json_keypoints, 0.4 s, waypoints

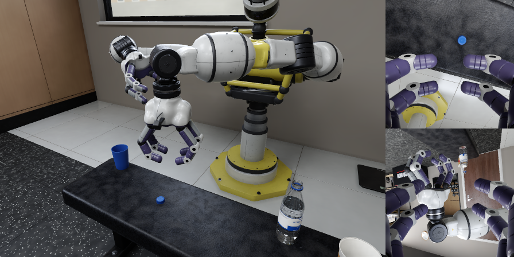R 748 -216 806, 37 84 -40, -90 43 8, 100, tips 29 -63 234, 29 63 235, -29 63 235, -29 -63 235. L 903 -51 617, -2 0 -100, 29 -96 0, 46, tips 29 36 211, 29 -35 210, -29 -35 210, -29 35 211. Camera 1478 376 1070, -78 -46 -43, -50 86 -1
{"right": {"points": [703.4, -316.4, 853.9, 801.6, -241.9, 800.9, 694.1, -190.0, 810.1], "thumb": [29.5, -62.7, 234.4], "index": [29.5, 62.7, 234.6], "middle": [-29.5, 62.7, 234.6], "ring": [-29.5, -62.7, 234.6]}, "left": {"points": [905.3, -50.5, 737.3, 912.4, -82.4, 617.2, 893.2, -19.3, 617.4], "thumb": [29.5, 36.0, 211.1], "index": [29.5, -35.5, 210.5], "middle": [-29.5, -35.5, 210.5], "ring": [-29.5, 35.5, 210.5]}}

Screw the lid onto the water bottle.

{"right": {"points": [708.9, -323.2, 841.2, 804.5, -237.1, 803.6, 692.8, -194.6, 806.9], "thumb": [29.5, -62.9, 234.6], "index": [29.5, 62.4, 234.7], "middle": [-29.5, 62.4, 234.7], "ring": [-29.5, -62.4, 234.7]}, "left": {"points": [917.8, -92.5, 668.8, 929.3, -123.8, 548.8, 907.2, -61.1, 548.7], "thumb": [29.5, 35.8, 211.4], "index": [29.5, -35.7, 210.5], "middle": [-29.5, -35.7, 210.5], "ring": [-29.5, 35.6, 210.5]}}
